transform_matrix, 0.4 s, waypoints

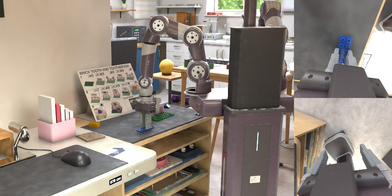R 312 -232 856, 0 0 -100, -33 -95 0, 94. L 130 429 756, 0 0 -100, -80 -60 0, 25. Base. Camera -1666 717 1319, 96 -16 -23, -16 -99 0
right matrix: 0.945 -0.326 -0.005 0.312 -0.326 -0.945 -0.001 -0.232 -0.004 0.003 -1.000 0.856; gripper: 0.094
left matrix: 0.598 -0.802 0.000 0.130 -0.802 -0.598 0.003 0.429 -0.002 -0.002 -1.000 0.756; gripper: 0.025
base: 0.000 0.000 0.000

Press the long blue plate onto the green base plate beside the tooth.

right matrix: 0.945 -0.326 -0.006 0.313 -0.326 -0.945 0.001 -0.232 -0.005 0.001 -1.000 0.856
left matrix: 0.636 -0.772 0.008 0.246 -0.772 -0.636 0.012 0.415 -0.004 -0.014 -1.000 0.841; gripper: 0.014
